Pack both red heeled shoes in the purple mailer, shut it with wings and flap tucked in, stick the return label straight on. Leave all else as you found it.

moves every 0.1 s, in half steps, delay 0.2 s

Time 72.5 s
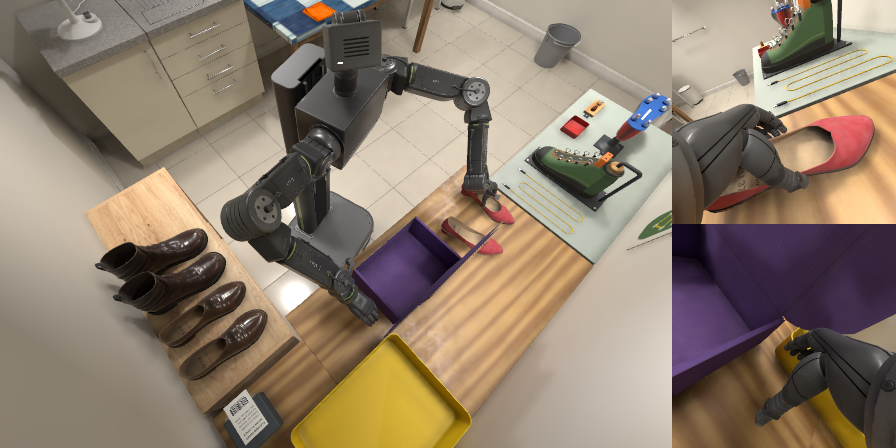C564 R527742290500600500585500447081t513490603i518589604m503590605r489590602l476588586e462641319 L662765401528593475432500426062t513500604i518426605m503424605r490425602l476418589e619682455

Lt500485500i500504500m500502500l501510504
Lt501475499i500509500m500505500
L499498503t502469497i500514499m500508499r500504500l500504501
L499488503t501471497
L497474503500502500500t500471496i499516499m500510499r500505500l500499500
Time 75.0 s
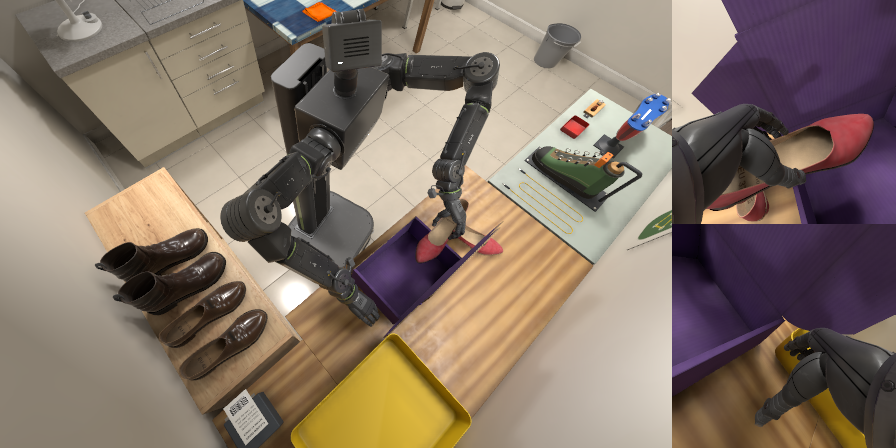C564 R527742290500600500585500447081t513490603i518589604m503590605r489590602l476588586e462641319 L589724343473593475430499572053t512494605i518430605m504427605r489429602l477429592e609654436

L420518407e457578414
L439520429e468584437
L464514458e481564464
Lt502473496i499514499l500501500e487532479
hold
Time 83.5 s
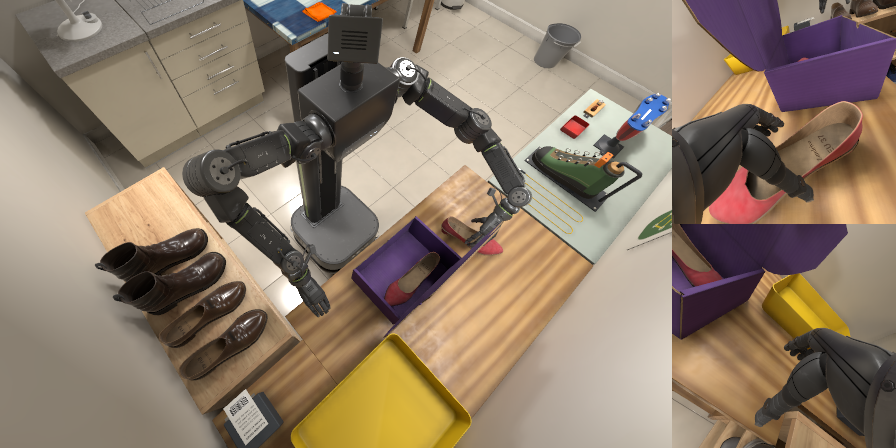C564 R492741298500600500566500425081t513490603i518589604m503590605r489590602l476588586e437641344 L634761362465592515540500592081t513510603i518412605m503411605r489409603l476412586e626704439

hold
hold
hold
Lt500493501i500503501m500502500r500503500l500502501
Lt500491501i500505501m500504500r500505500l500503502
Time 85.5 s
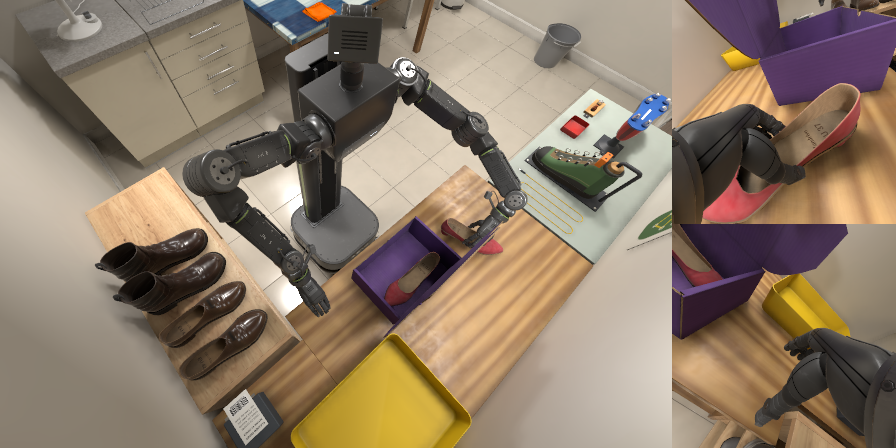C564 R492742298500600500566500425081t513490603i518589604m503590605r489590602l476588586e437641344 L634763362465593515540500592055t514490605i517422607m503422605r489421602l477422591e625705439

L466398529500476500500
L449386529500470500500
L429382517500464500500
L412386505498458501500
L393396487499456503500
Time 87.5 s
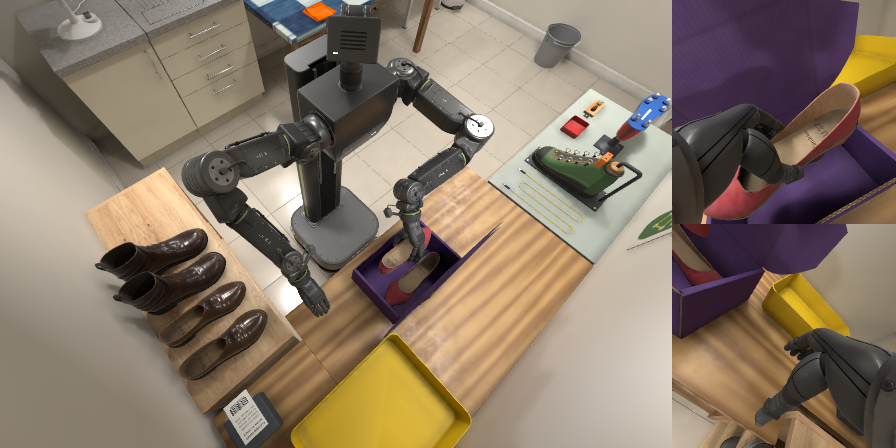C564 R492742298500600500566500425081t513490603i518589604m503590605r489590602l476588586e437640344 L559728331471592475435500576053t513489605i517424607m503423605r489421602l477422590e613682411

hold
L499536503501502497500
L497572503501504497500
L497598503500504500500e493556503
L498602505500504500500e491556504
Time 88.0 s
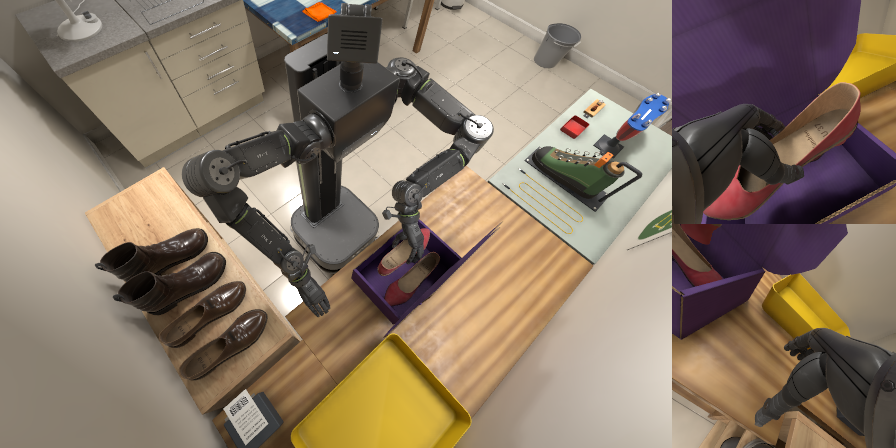C564 R492741298500600500566500425081t513490603i518589604m503590605r489590602l476588586e437640344 L559734331472593476435500576053t513489605i517424607m504423605r489421602l477422590e612685411

L498596505e488552503
L498586505500502500500e486550503
L500578504e486546503
L500570504e486542503
L501556504e487532501
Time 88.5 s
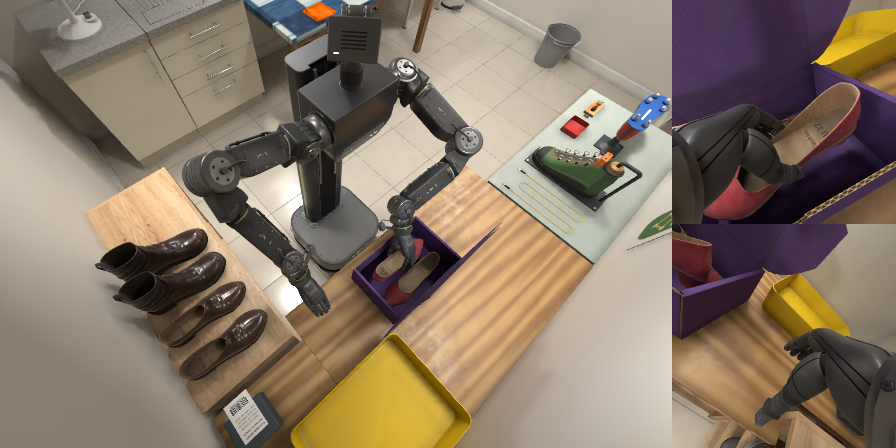C564 R492741298500600500566500425081t513490603i518589604m503590605r489590602l476588586e437640344 L558755331471593477437500577053t513489605i517424607m504423605r489421602l477422590e609697412

L499538503t501477495i500506501
L499520503
hold
hold
hold
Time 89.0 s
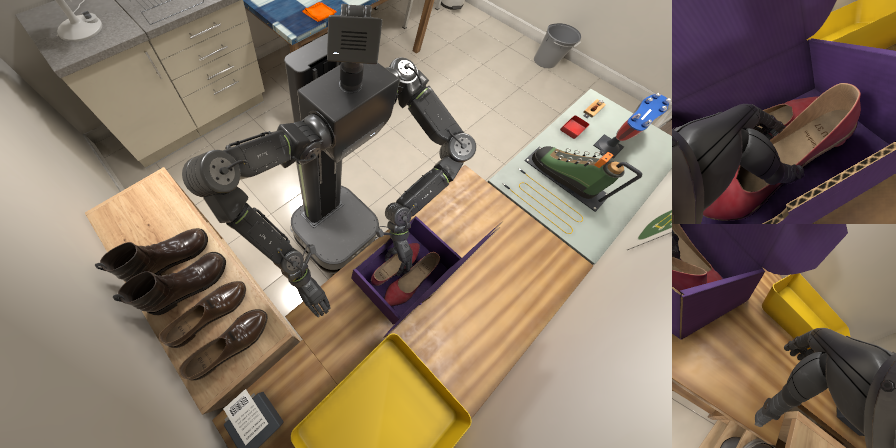C564 R492741298500600500566500425081t513490603i518589604m503590605r489590602l476588586e437640344 L558763331471593476437500577053t513489605i517423607m503423605r489421602l477422590e608701412

Lt500482497i500505500m500508499r500505500l500501501
Lt500494499i500502500m500503500r500502500l500500501
Lt500501500i500499500m500499500r500499500l500499500
L501494504t500501500i500498500m500499500r500498500
L501492504t500501500i500498500m500498500r500498500l500497499
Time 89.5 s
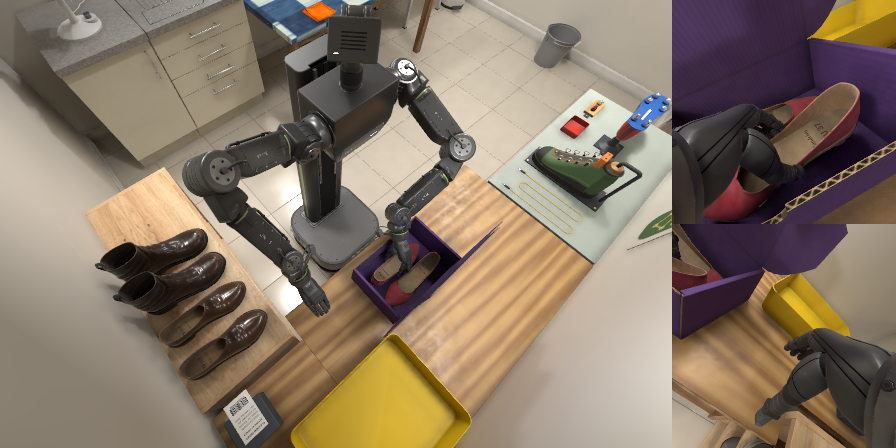C564 R492741298500600500566500425081t513490603i518589604m503590605r489590602l476588586e437640344 L558763331471593476437500577056t513491605i517422607m503422605r489421602l477423591e608701412

L501484502t500501500m500498500r500497500l500497499
L501458502t500505500i500498500m500495500r500494500l500494497
L501426502t500516499i500495499m500489500r500492500l500493497
L503396501t500518498i500493498m500491500r500493500l500494497e517440493
L502380499i500492498l499494497e519426494
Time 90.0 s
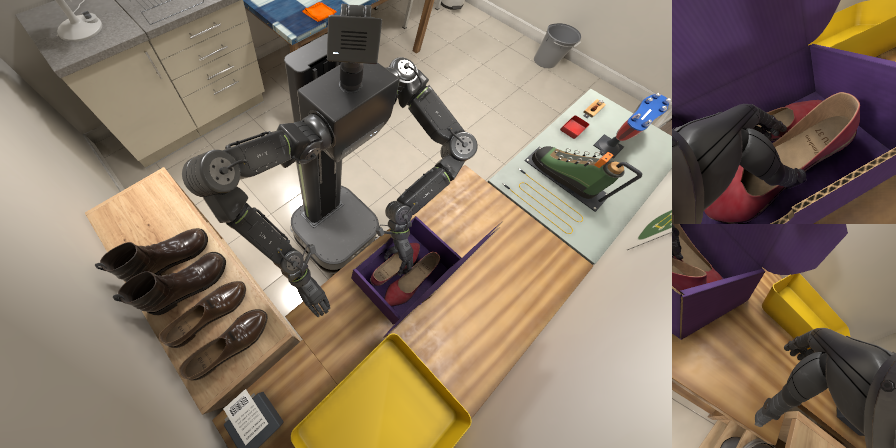C564 R492741298500600500566500425081t513490603i518589604m503590605r489590602l476588586e437640344 L559757331471593476437500577068t513498605i517420607m503415606r489414602l477417589e609698412

L503380501t500505499m500499500e515426494
L501392502i500496499e512436497
L499428503
L499464503
hold
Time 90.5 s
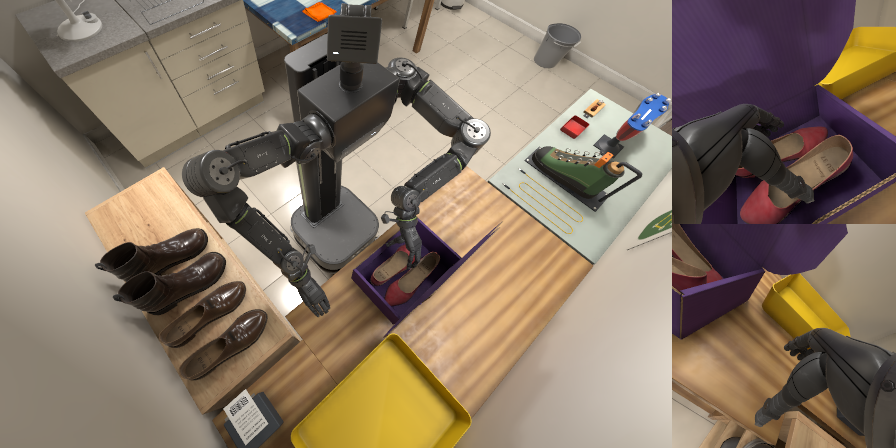C564 R492741298500600500566500425081t513490603i518589604m503590605r489590602l476588586e437640344 L559734331471593476437500577081t513511603i517412605m503410605r489410602l476412585e612684411

hold
hold
B497497501
B489490503
B478480506
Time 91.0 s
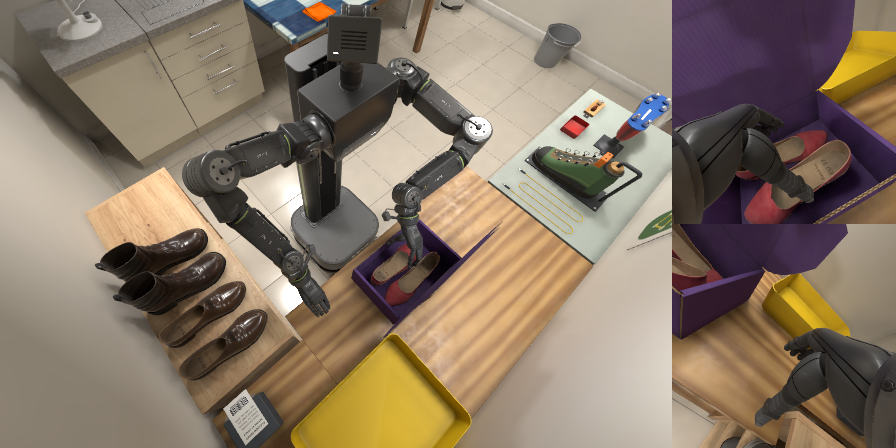C564 R492741298500600500566500425081t513490603i518589604m503590605r489590602l476588586e437640344 L559733331471593476437500577081t513511603i517412605m503410606r489410602l476412585e612684411

B467471509
B461466511
B459464512
B461466511
B468471510
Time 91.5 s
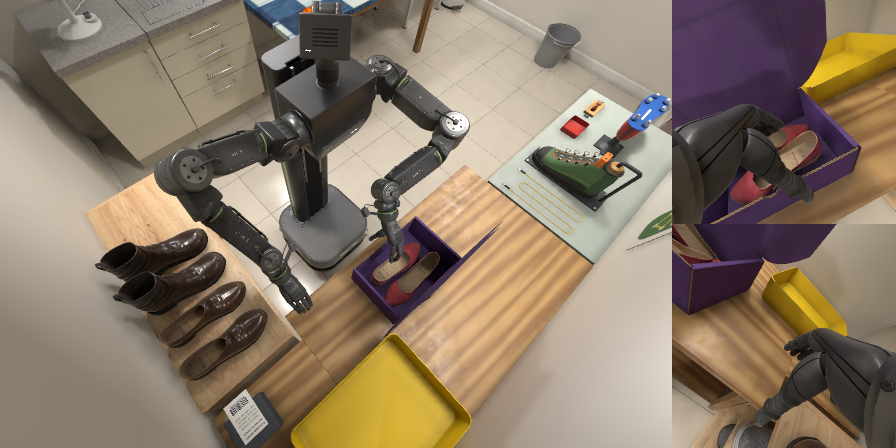C564 R473741301500600500569500428081t513490603i518589604m503590605r489590602l476588586e417640344 L538732336472593475434500575081t513511603i517412605m503410606r489410602l476412585e590684417

B477479507
B489490503
hold
hold
hold
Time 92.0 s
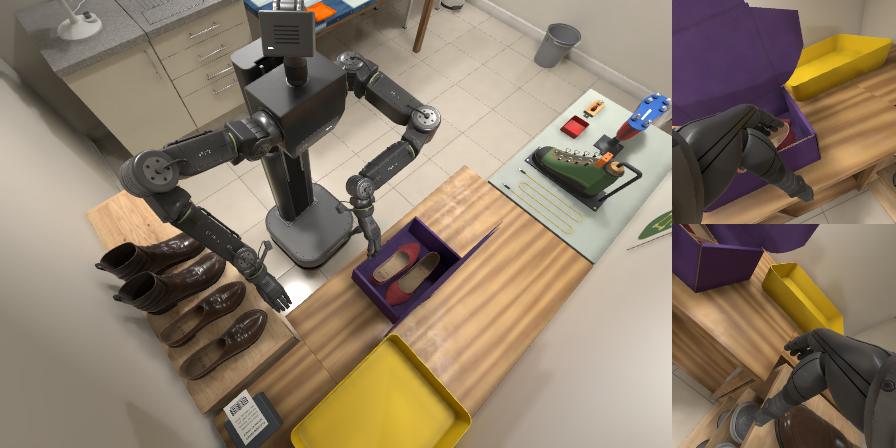C564 R462741302500600500570500429081t513490603i518589604m503590605r489590602l476588586e406640344 L527733338473593475432500574081t513511603i517412605m503410606r489410602l476412585e577684421

hold
hold
hold
hold
hold
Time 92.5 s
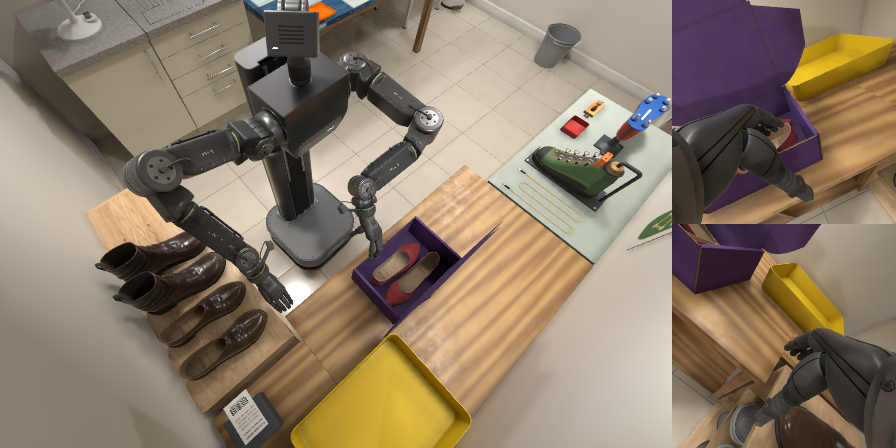C564 R462741301500600500570500429081t513490603i518589604m503590605r489590602l476588586e405641344 L527733337472593475432500574081t513511603i517412605m503410606r489410602l476412585e577684421

L517476495495502493500
L532448489490504487500
L550416480486506480500
Re501504497 L562396477484506476500e517438517
L571382474483508473500e517428521
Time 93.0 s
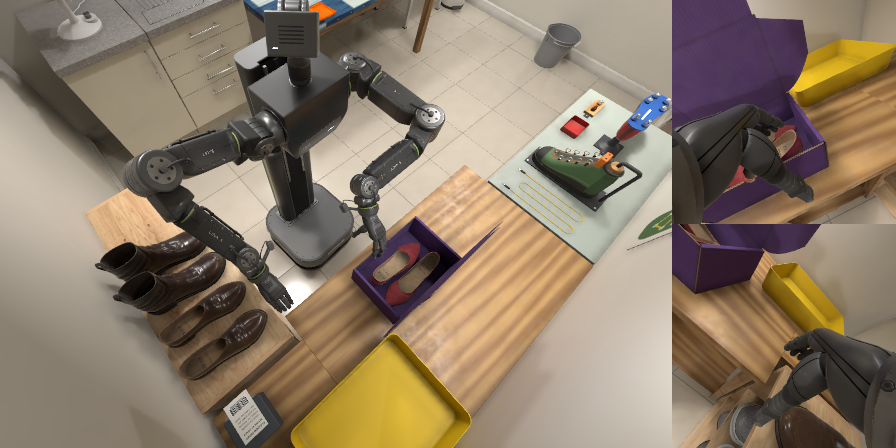C564 R463741301500600500570500429081t513490603i518589604m503590605r489590602l476588586e406640344 L533726335478593471434507575081t513511603i517412605m503410606r489410602l476412585e578680422

L573374473483508473500e513428521
L574370470481508473500e512434523
L574368470481506473500e506436521
L576370470480508471500
L577374467480508471500
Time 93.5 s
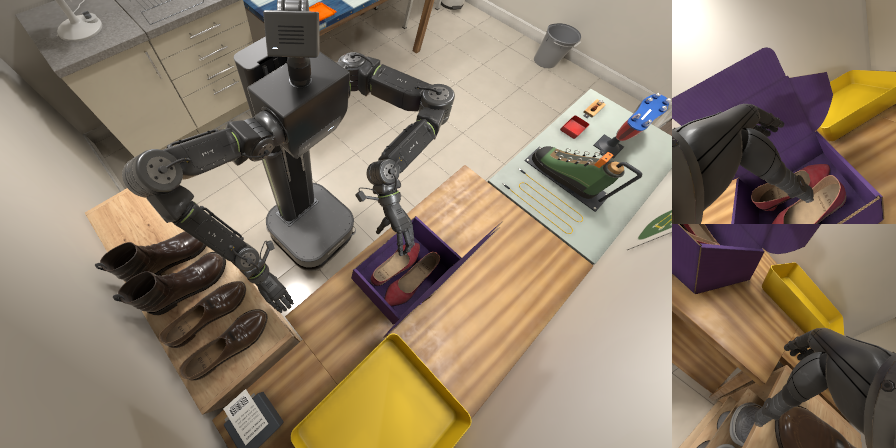C564 R463741301500600500570500429081t513490603i518589604m503590605r489590602l476588586e405641344 L549699328495591460442530576081t513511603i517412605m503410606r489410602l476412585e581665427

L583380465479508470500
L590390460478508466500e498468512
L597416452474510461500e500488504
L600448447471512460500e501510497
L588492450474510463500e503534490
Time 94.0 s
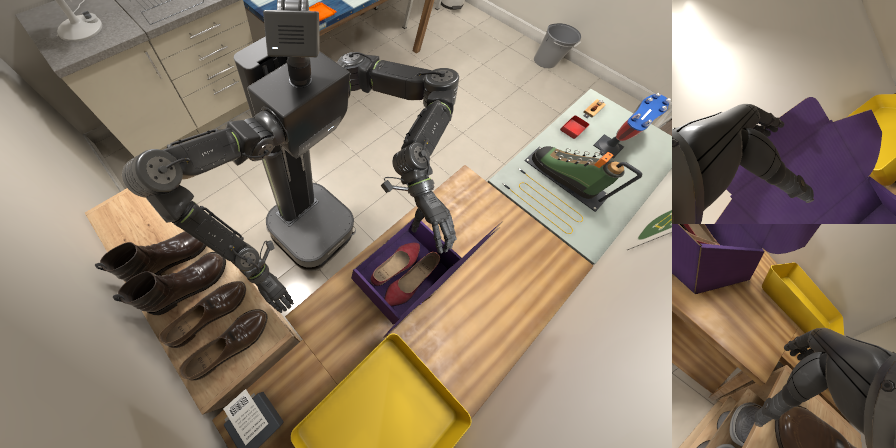C564 R463741301500600500570500429081t513490603i518589604m503590605r489590602l476588586e405641344 L568674319513583446458554573081t513511603i517412605m503410606r489410602l476412585e582656430

L568524460479508470500e503550486
L538530476486506480500e502540488
L516520491e501526493
hold
hold
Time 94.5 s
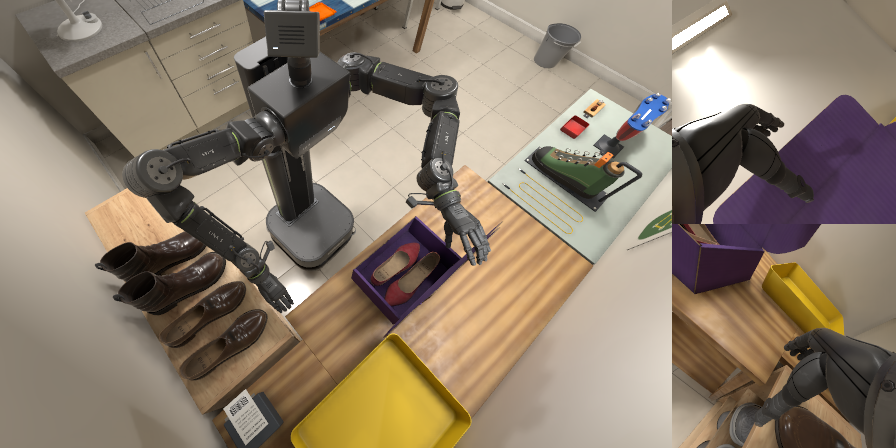C564 R463742301500600500570500429081t513490603i518589604m503590605r489590602l476588586e405641344 L582675310525571434475570567081t513511603i517412605m503410606r489410602l476412585e582663429

L500500504
R501498502501500497500t500502501i500498501m500497500r500497500l500498501 L501504504
R510494498507504484500t500508501i500492501m500492500r500492500l500494503 L499520503
R522490491515506468500t500511501i500488501m500488500r500488500l500492504 L496538506
R544482480522510446500t500512500i500488500m500488500r500488500 L488546513
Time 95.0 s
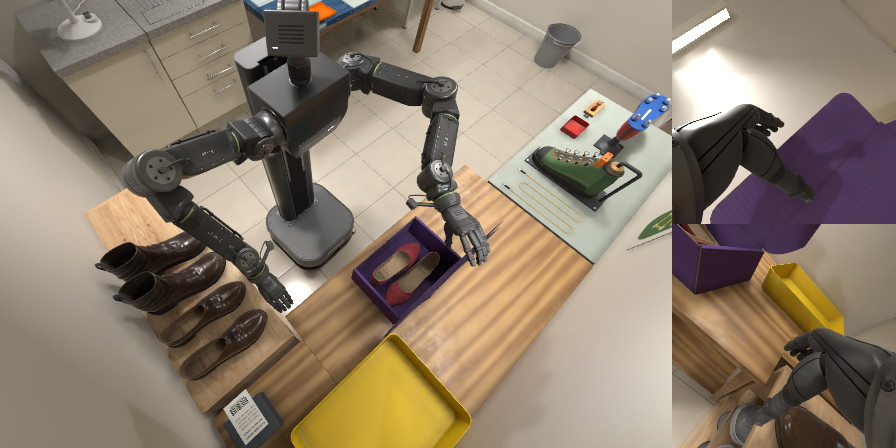C564 R463741301503600502570499429081t513492604i518586605m503586605r490586602l476585587e404641344 L582676310525571434475571566081t513511603i517412605m503410606r489410602l476412585e582664429

R562474471526512431500t500512500i500489500m500488500r500488500l501494503 L481544523
R583466460526514421500t500503500i500499500m500499500r500494500l501493502 L472532533
R599458452525514417500t500515500i500492500m500495500r500494500l500491502 L465524542498500501500e515512522
R614452441520514416500t500504500i500496500m500496500r500497500l500494501 L464524545496500500500i501505502e514516520
R620448435517516420500i500496500 L463530543492500497500i501507503
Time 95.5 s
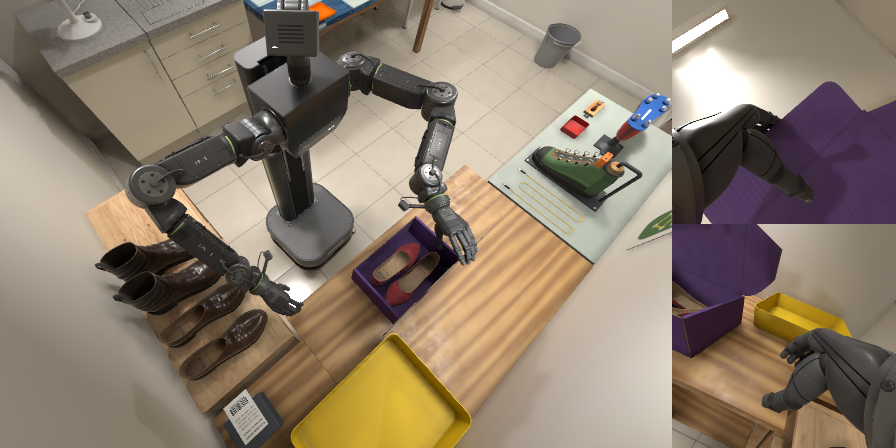C564 R479735295550585517559481421054t513507605i518573606m503574605r490571602l477573592e396660342 L577683315525570433475572565081t513511603i517405602m503410606r489410602l476412585e585670432

R617444427515520425500t500506499i500496500m500497500e525692486 L467540537484500493500i501510504
R618440425516522427500t500499500i500500499e554682485 L470552532477500492500i501512505
R622436423517524431500i500501500 L475562525475500491500i501515506l500501500
R625436424520526436500i500502500 L481574518477502492500i501518507r501501500
R621436421525528438500 L487582512485502495500i500521508m500501500
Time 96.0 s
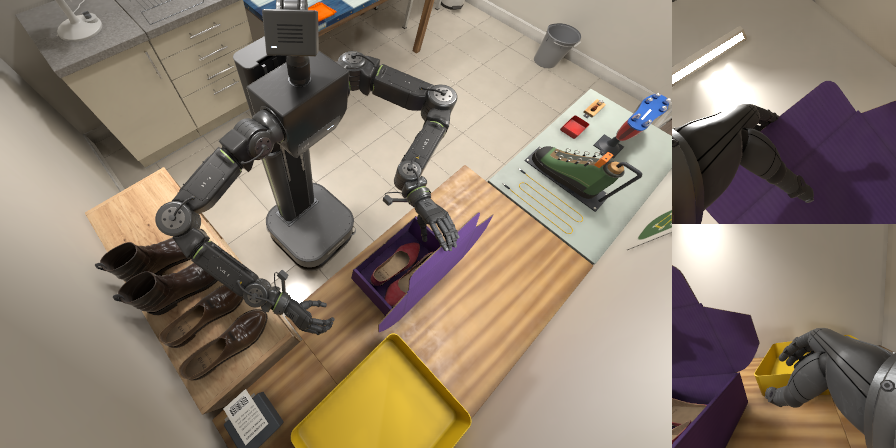C564 R505722280589542516532466412043t513512604i518568605m503569605r490569602l477571592e403696338 L570688323529557423480582553081t513511603i518400599m503409605r489408602l476410584e588680436

R617440421530528441500t500499500 L491582506493500499500i500523508r501503501l500503502
R601448429533526448500 L493570505497500499500i499519506r500501500l500501501e493542503
R578458447530524458500 L493562509
R547472473521516472500 L495552509
L498542505i500505501
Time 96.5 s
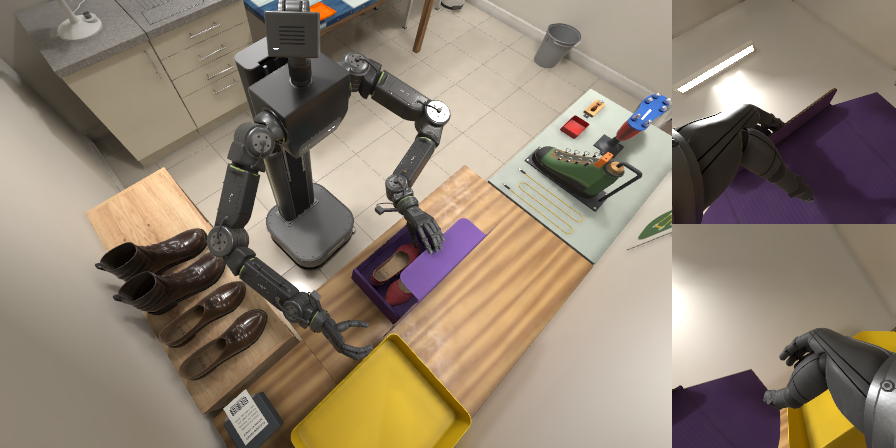C564 R529708263600500503503480402046t513510605i518569605m503569605r490569602l477571592e430717335 L568703325531549419483587546081t513510603i518418607m503410605r490410602l476413586e587694438

R507496497 L501518502i500502500
R502498499502502499500 L501490502i499499500
L498450505i499498500e507468497
L495418509i499496499e512448497
L491398514i500496499e513440499
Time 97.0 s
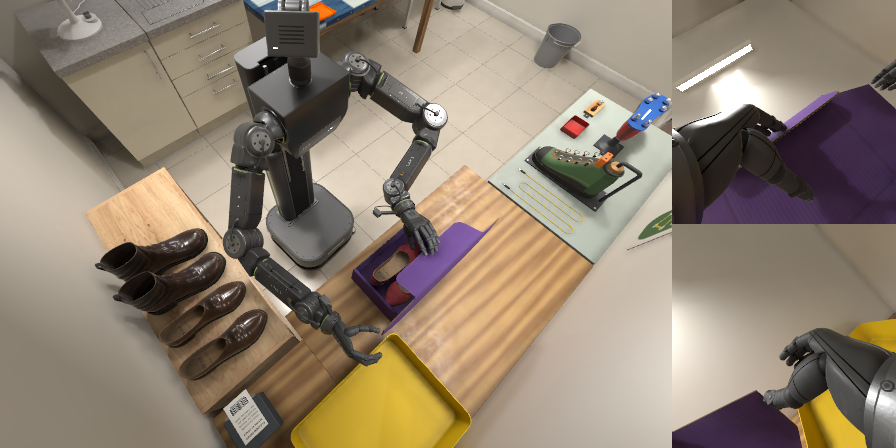C564 R532707262600494499498485401046t513510605i518569605m503569605r490569602l477571592e435719336 L567705325531550419483587547081t513510603i518418607m503410605r490410602l476413586e587695438

L490398517i500495499e512440502
L491426514i500495499e506456500
hold
Li500497499
hold
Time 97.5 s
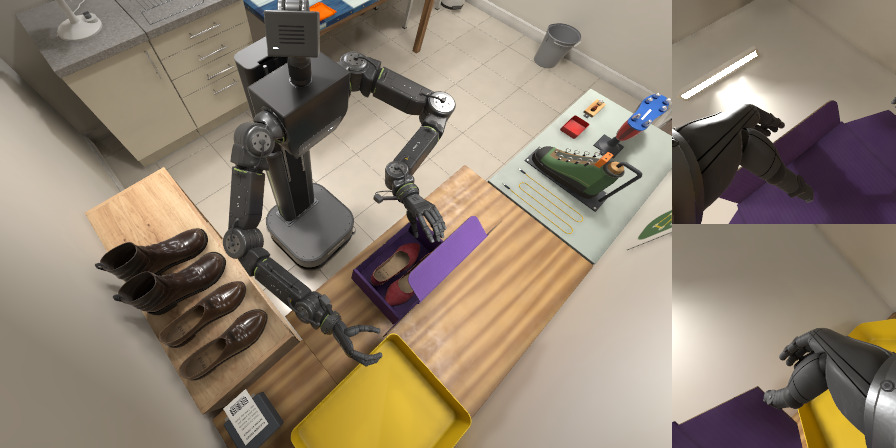C564 R532707262600494499498485401046t513510605i518569605m503569605r490569602l477571592e435719336 L565688328531550419482586547081t513510603i517413605m503410605r490410602l476413586e589684438

hold
hold
hold
hold
R499496503
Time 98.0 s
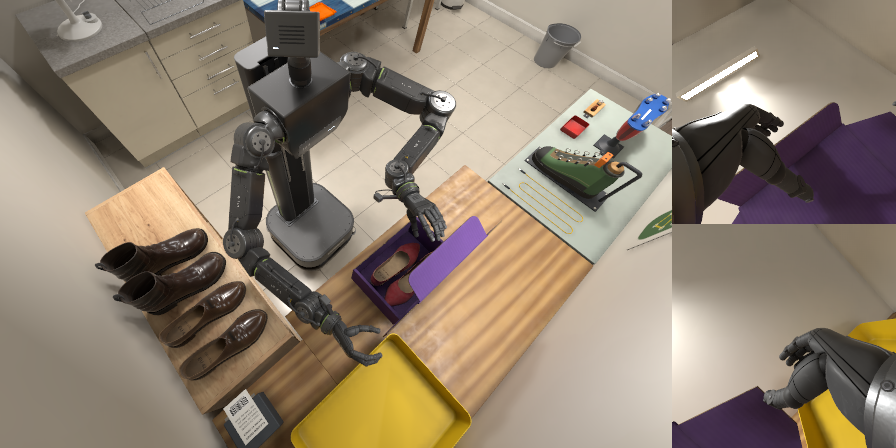C564 R532707262600494499498485401046t513510605i518569605m503569605r490569602l477571592e435719336 L565687327531550419482587547081t513511603i518411604m503410605r490410602l476413586e589684438

hold
hold
hold
L509506529493500514500t500493501i500502501m500503500r500503500l500501501
L522514556486502529500t500487501i500508501m500508500r500509500l500505503
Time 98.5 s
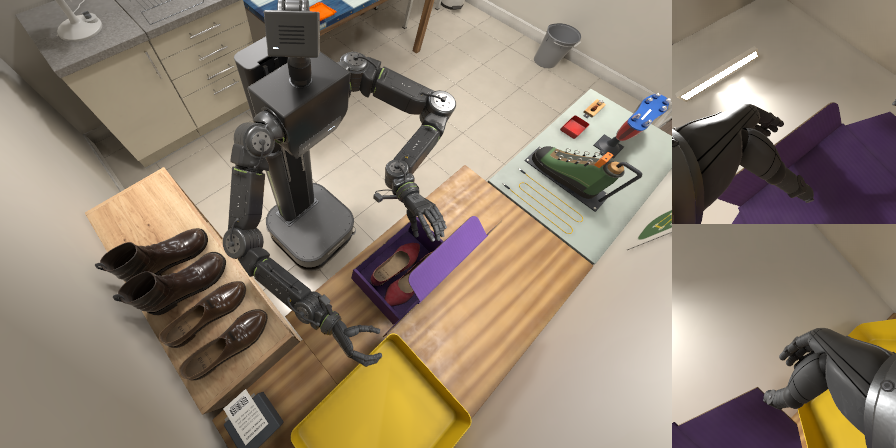C564 R532707261600494499498485401046t513510605i518569605m503569605r490569602l477571592e435719336 L565687327531550419482587547081t513511603i518411604m503410605r490410602l476413586e589684438

R500498504 L547522585479502545500t499484501i500512501m500512500r500512500l500508504e527552590
L571522597474504553500t499487500i500512500m500512500r500512500l501509504e529552616
L595522598470504559500t500494500i500511500m500512500r500512500l501509503e523550627
L613520593469504562500t500495500i500504500m500506500r500505500l500509502e513546629
L627518581471504563500i500505500m500505500r500505500e504538617
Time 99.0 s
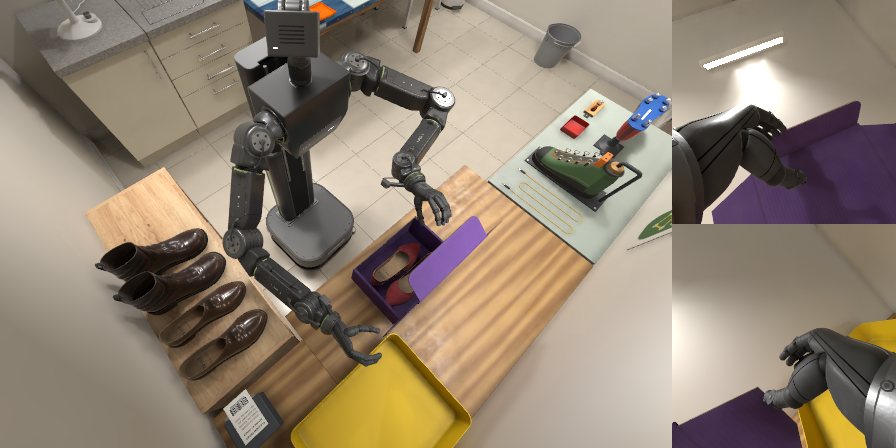C564 R532707262600494499498485401046t513510605i518569605m503569605r490569602l477571592e435719336 L576691343514544411456583535055t512493604i517426605m503425605r490426602l477423591e594693457

L635516569471504561500t500495500i500501500m500499500e496530598
L640518554472504559500t500489499i500504500m500501500
L641520541472502559500t500499500i500501500e480552547
L644526526472502559500t500494500i500505500m500504500e467580515
L643532514473502561500t500506500i500501500m500503500e456600481
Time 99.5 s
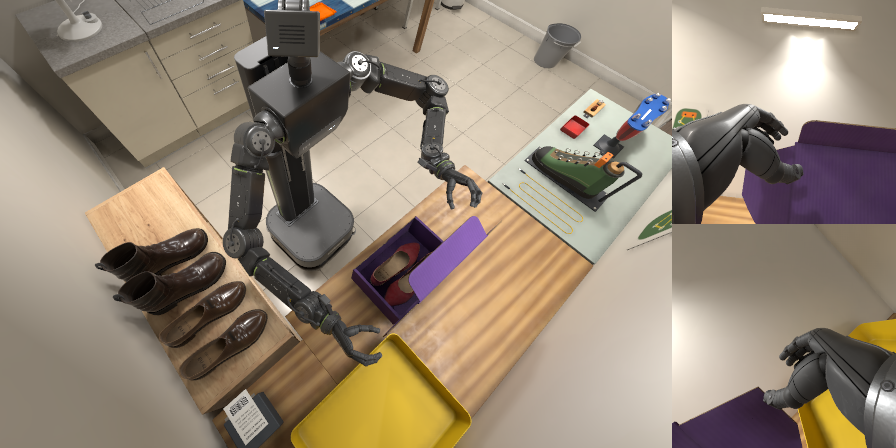C564 R532707262600494499498485401046t513510605i518569605m503569605r490569602l477571592e435719336 L604695357494525403423561521042t513484604i517431605m503429605r490431602l477429592e593701478

L640542500473502561500e449602447
L629550489472502559500t500505500
L604554480475500551500
L577550476480500540500
L544532480487498527500
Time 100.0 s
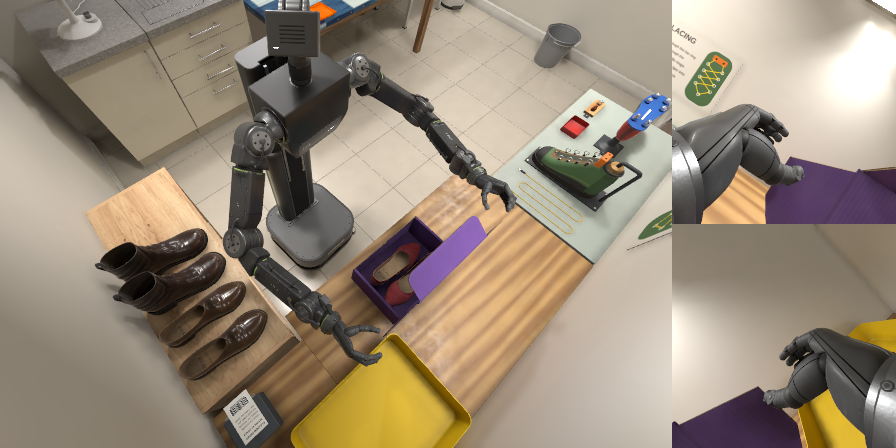C564 R532707262600494499498485401046t513510605i518569605m503569605r490569602l477571592e435719336 L634703356485501401405526514045t512490604i517432605m503431605r490431602l477429592e584719469

hold
hold
hold
L498498501500500500500
hold
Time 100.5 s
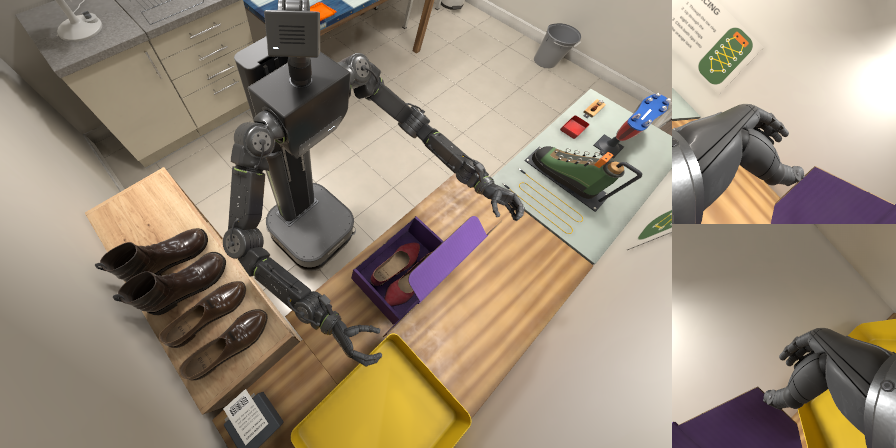C564 R532707262600494499498485401046t513510605i518569605m503569605r490569602l477571592e435719336 L639707354486494401402515513045t512490604i517432605m503431605r490431602l477429592e582722462

L498498501
hold
hold
hold
hold
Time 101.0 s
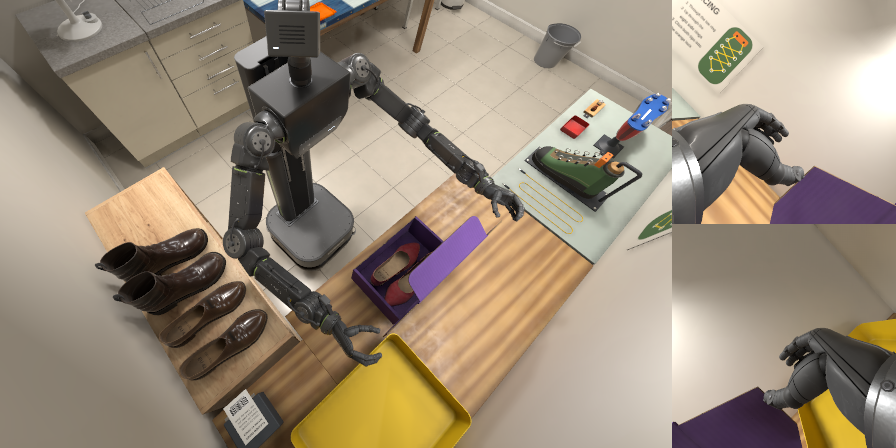C564 R532707262600494499498485401046t513510605i518569605m503569605r490569602l477571592e435719336 L639707354486494401402515513045t512490604i517432605m503431605r490431602l477429592e582721462

hold
R515498516t500502500i500498500m500498500r500498500 L482498488t500498500i500502500m500502500r500502500l500502500
R531498529t500505500i500495500m500495500r500495500l500496500 L464498474t500495500i500505500m500505500r500505500l500505500
R547498542m500495500r500495500e531526513 L447498459t500495500m500505500l500505500
R553498548t500505500i500495500m500495500r500495500l500496500e534524514 L444498456t500495500i500505500m500505500r500505500l500505500
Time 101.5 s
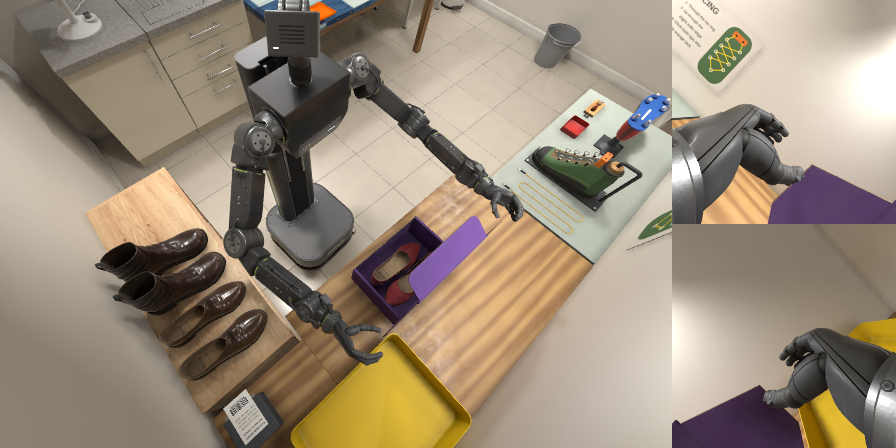C564 R534707263600494499498485401042t513512605i518567605m503567605r490567602l477570592e436721337 L637707352486494401402515513042t513488604i517434605m503433605r490432602l477431592e581722461

R548496543t500504500i500495500m500495500r500495500l500496500e530518512 L450498460t500496500i500505500m500505500r500505500l500505500
R536496535t500504500i500495500m500495500r500495500e525512509 L460498471t500496500i500505500m500505500r500505500l500505500
R520498522t500504500i500495500m500495500r500495500l500496500e515508505 L476498484t500496500i500506500m500505500r500505500l500505500
Rt500504500i500495500m500495500r500495500l500496500e509504501 Lt500496500i500506500m500505500r500505500l500505500
Rt500505500i500495500m500495500r500495500l500496500 Lt500496500i500506500m500505500r500505500l500505500
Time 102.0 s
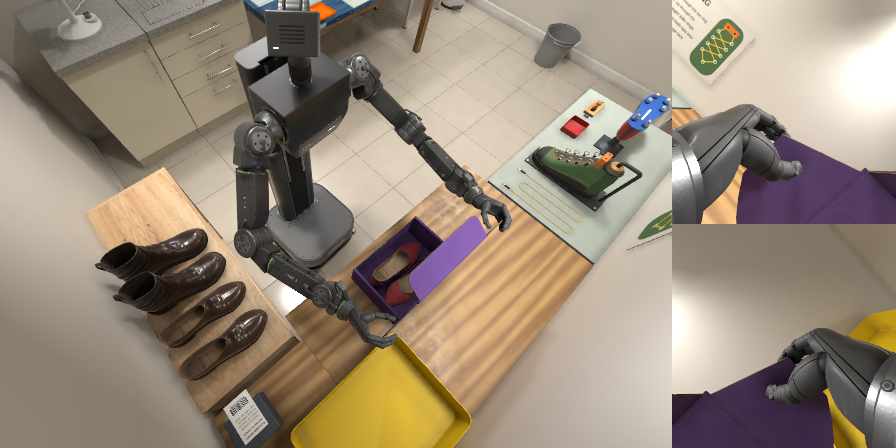C564 R543706271600494499498485401028t513518605i518559605m503559605r490559602l477563592e442725339 L627707343486494401402515513027t513482604i517442606m503441605r490440602l477439592e578725455

Rt500505500i500495500m500495500r500495500l500496500 Lt500496500i500506500m500505500r500505500l500505500
Rt500505500i500499500m500495500r500495500l500495500 Lt500496500i500506500m500506500r500505500l500505500
Rt500505500i500501500m500495500r500495500l500495500 Lt500496500i500506500m500506500r500505500l500505500
Rt500505500m500495500r500495500l500494500 Lt500501500i500501500m500506500r500505500l500505500
R498498505500502500500t500506500m500494500r500494500l500494500 L495498504m500506500r500505500l500505500
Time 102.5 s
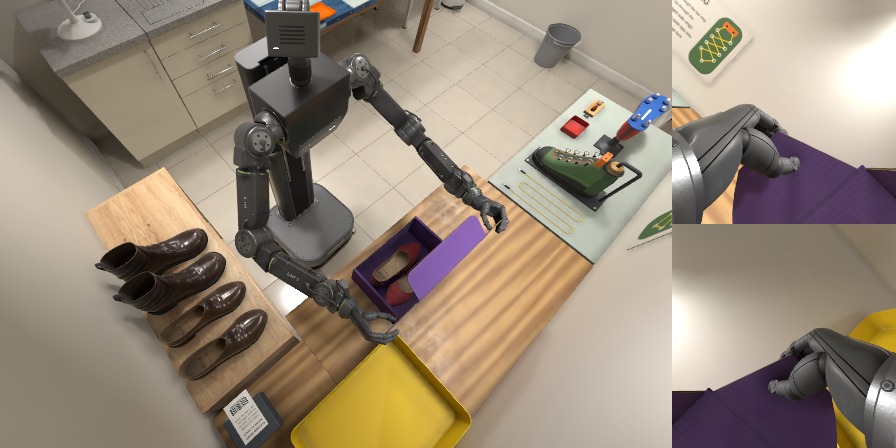C564 R544706272600494499498485401016t513525605i518555606m504551606r490552602l477556592e442725339 L627707343486494401402515513015t513477605i517450606m503450606r490448602l477447592e578725455

R491498516497506499500t500501500m500494500r500494500l500494500 L483498511497494499500m500506499r500505500l500505500
R483500533495512498500m500494500r500494500l500499500e496534532 L470500521497488497500t500497499i500503499m500501499r500506500l500507500
R482498546494518496500t500506498i500497499m500500499r500499500l501498499 L459500527496482495500t500491498i500506498m500500499r500506500e448554504
R483498554494522496500t501512496i500494498m500500498l501497499 L453498527495478493500t501486497i500509498m500501499r500504500l500501500e434560496
R490498556494528496500t501516495i500492498m500499498l501498499 L451498522496472495500t501485496i500508498l501502499
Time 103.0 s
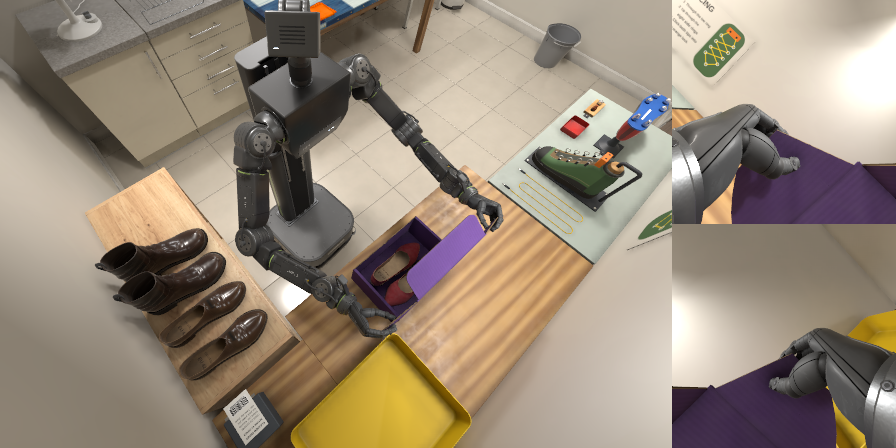C564 R541707275600493493492483402009t513528605i518555605m503544606r490544603l476552592e440730344 L623707346491493401402517507010t513476604i517452605m503455605r490456602l476454592e574730457

R495498558494532496500m500496498 L448496516496466495500i500506498m500502499l501503499
R500496558494536496500m500494497r500499499l500499500 L445496509496464495500t501489496i499507497m500503499r500502500l501501500e405550461
R506496558495536498500t501507497m501492496r500496498l500501500 L444496505496464495500t502491497i499508497e403542452
R511496556495534498500t502506498i500496499e570542584 L444496499496466495500t502493498i499509497m500504499r500503500l500501500e405532450
R518498555495532498500r501497499l500500501e562528568 L443498493496470495500r500503498l500501500e410522448
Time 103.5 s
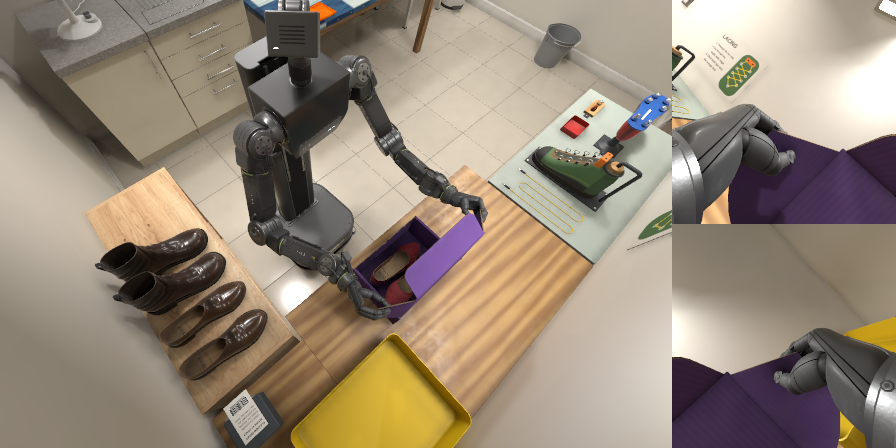C564 R540707286595491471469479407000t512537602i518550604m503546605r489546602l477550591e448743361 L613707349514491401404521484000t512467602i517455605m503457604r490459603l477456592e556741452

R523496551495528498500e552516550 L445496487496474495500t502492498i500510497m501504499e433510456
R527496552495522498500m500492497r500499500e541508533 L447498480498478494500t502491497r500502499e461500466
R532496548495518498500t501508497i499497499l500498499e535502516 L449496475497482493500t501490497r500499500e486492471
R532496543495514498500l500498499e526496505 L454496475498486494500m500502499r501500500l500501500e501490476
R521500537m500493497e509496496 L462500487499490496500r500501500e507494491
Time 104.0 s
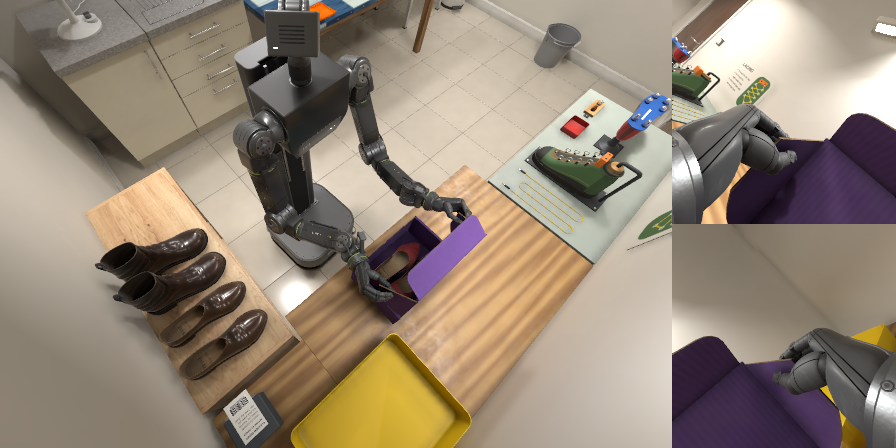C564 R544707296587489453451476416000t513535603i518549604m504545605r490543602l477550592e458747371 L603707346533488406409524465000t513469603i518457605m504459604r489461601l477457592e543744444

R506504530498504501500m500495498e493498494 L470504501502496499500t501488496i499508496r500501500e506500504
R489512532503502503500i500498500m500495498e474502493 L470512516505498502500e496508517
R479518534507500506500r500499500 L467518526507500506500
R473526539509498507500t500508497i500497499m501489495 L465526531507502508500t501490497m500505498r501502499l500501500
R471532540509496507500 L466532533509504507500
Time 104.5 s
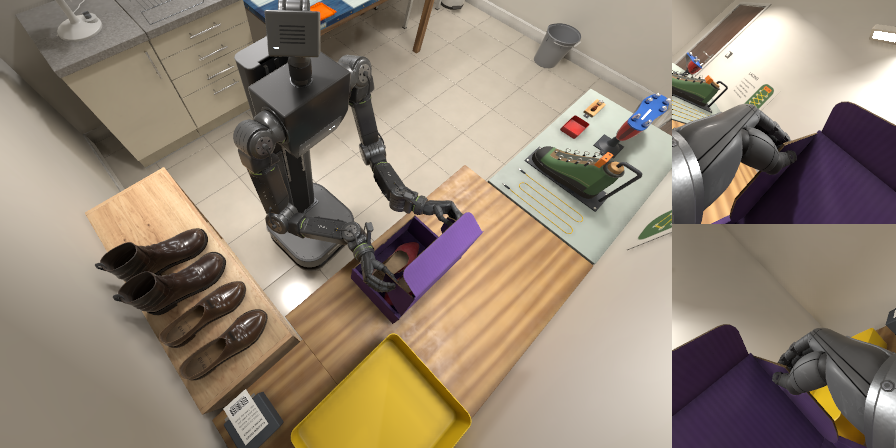C564 R545709302585490448447476419001t513535603i517550605m503548606r489544602l477549591e456747371 L597709347539490408412524460001t513469603i517455605m504456605r489461602l477458592e543745446

R471540540510496509500 L467540535510506509500
R470546538510496509500 L467546535512506508500
R470550538513496510500e451510524 L468550534513506510500e497516551
R470554533513494510500 L472554533513506510500e511510554
R473556530513494510500 L478556530511506511500m501506497r500501499l500501500e512508551
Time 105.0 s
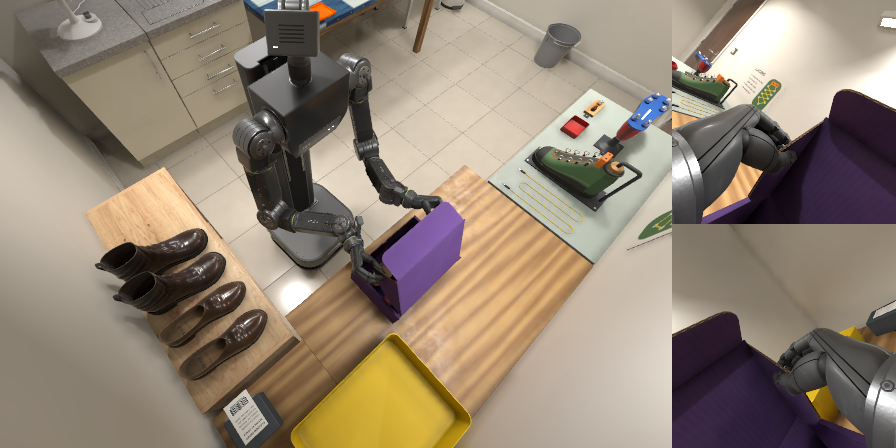C564 R538717310586499448449478416001t513535603i517550604m504548606r489543602l477549591e447750377 L590718355537498407410522463001t513469604i517455605m503457605r490461602l477459592e538749455

R475554523510494509500 L483556526511506511500e503506544
R480550519510494509500 L487550520510506509500e497506536
R484542513509496507500 L490544517509506507500e497504529
R490528508 L493530509507504506500r500499500l500501500e499502520
R495516504503498503500
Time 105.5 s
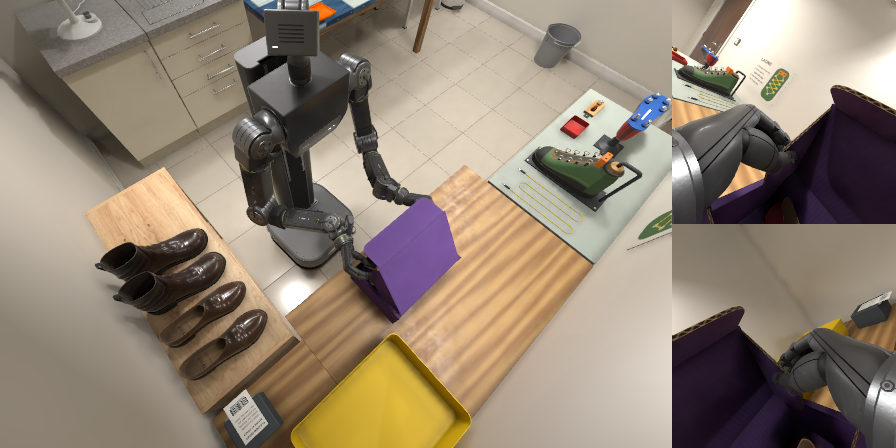C564 R532728315587508452453482413001t513535603i517549604m504547606r489543602l477549591e438751381 L586729361535507406407518467000t513469604i517456605m504457605r490461601l477460592e538751465

R499506503
hold
hold
Rt499505498i500499500m500492496r500501500
R498500505t500502500m500497499r500501500
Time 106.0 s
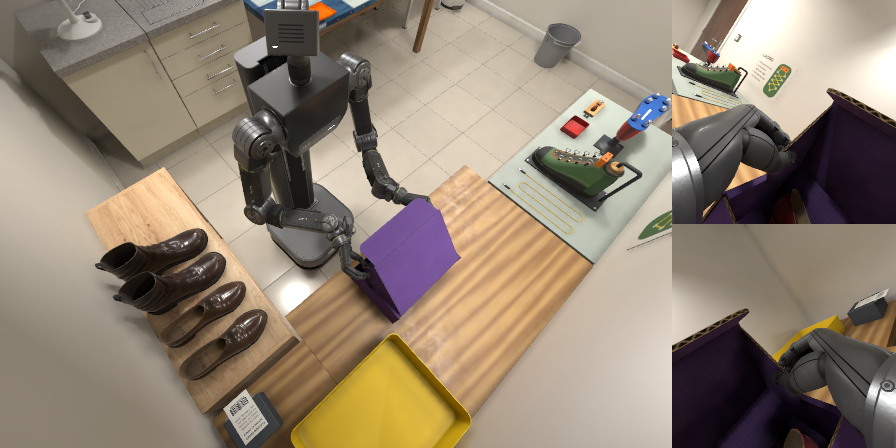C564 R532730315587510452454482413000t513535603i517549604m504547606r489543602l477549591e437750381 L586731362534509406407517468000t513469604i517456605m504457605r490460601l477461592e538751466

R491500510t500499500i500501500m500501500l500501500
R483498516500496500500t500499500i500501500m500502500r500501500l500502500
R470498523500484500500t500498500i500502500m500502500r500502500l500503500 Lt500490496i500508497m500506496
R458498525500468500500t500497500i500502500m500502500r500503500l500503500
R445496513500448500500t500493500i500506500m501506499r500507500l500507500
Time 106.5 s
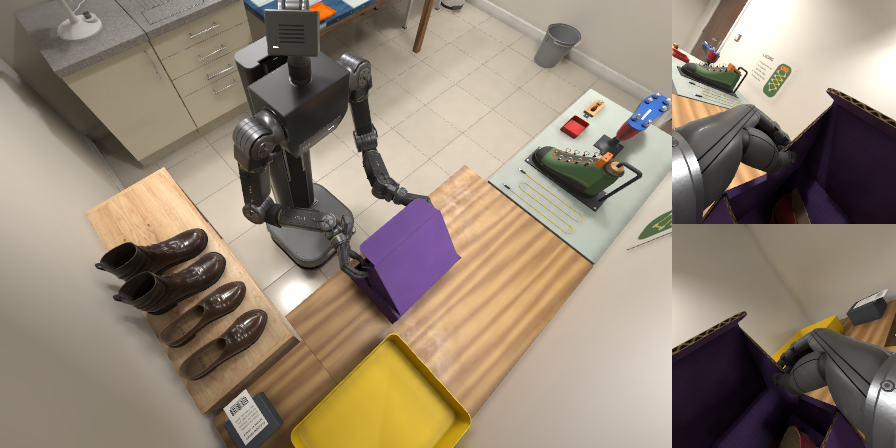C564 R529731317589510455457482411005t513533604i517551604m503549606r489545602l477550591e433750382 L586731362534509406407517468000t513469604i517456605m504458605r490460601l477461592e538751466

R441492493498432501500t500487501i500513501m501512499r500514500l499511500e359426433
R461488462490424508500t500482501i500518501m500513499r500518500l500514500e391414406
R490484433480422514500t500480501i500520501m500515500r500520500l500518500
R513480415471424518500t500479500i500517500m499518500r500520500l500517499
R526478410467426520500t500480500i500517499m500520500r500517501l500516496
